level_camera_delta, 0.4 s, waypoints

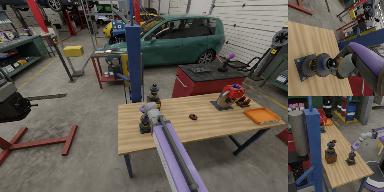R 14 672 589, 26 94 21, -65 1 76, 10, tips 15 26 122, 15 68 123, 7 32 70, -8 29 64, -17 31 56. Camera 861, 0 63 78, 100 0 0

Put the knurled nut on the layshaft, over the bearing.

R500500502501605498490t502518494i502481496m500500501r500500498l501500501
